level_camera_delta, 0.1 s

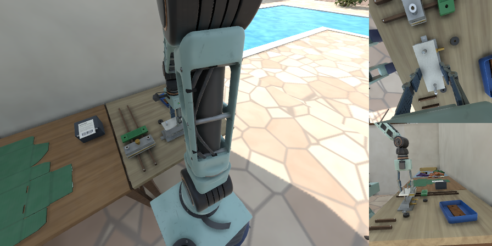R -48 510 448, -1 100 0, -53 0 85, 57. Camera 625, 0 77 64, 100 0 0

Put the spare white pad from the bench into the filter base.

R500531500500500500494
